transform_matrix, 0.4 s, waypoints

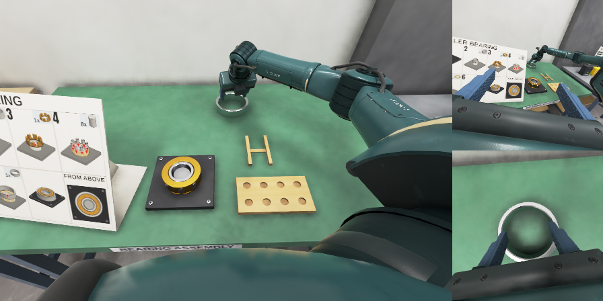R 653 -413 63, 46 -16 -87, -31 -95 1, 72. L 288 317 309, 56 -83 -7, -83 -56 3, 110. Base. Head -31 48. Camera 97 -41 497, 57 -35 -74, -52 -85 0
right matrix: 0.833 -0.308 0.460 0.653 -0.266 -0.951 -0.156 -0.413 0.485 0.007 -0.874 0.063; gripper: 0.072
left matrix: 0.064 -0.827 0.559 0.288 -0.041 -0.562 -0.826 0.317 0.997 0.030 -0.070 0.309; gripper: 0.110
base: 0.000 0.000 0.000
head: -0.550 0.831

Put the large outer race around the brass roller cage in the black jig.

right matrix: 0.835 -0.303 0.459 0.655 -0.261 -0.953 -0.154 -0.411 0.484 0.009 -0.875 0.058
head: -0.548 0.830
